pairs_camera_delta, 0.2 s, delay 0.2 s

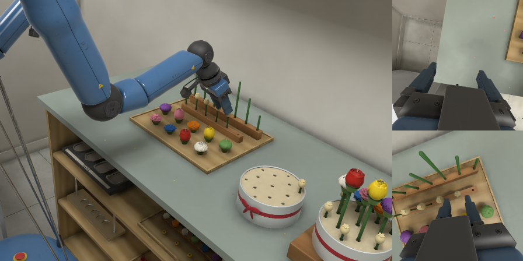R 87 -74 1344, 34 62 70, 56 47 -68, 34. L -421 -275 1440, 19 64 75, 68 46 -57, 94. Base. Camera 739, 8 -85 -52

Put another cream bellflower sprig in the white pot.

R: position x=+12 y=+14 z=+18 rotation rx=+0.0 ry=+0.1 rz=-0.2 | L: position x=+0 y=+0 z=+0 | base forward=+0 left=+0 turn_left=+0.0
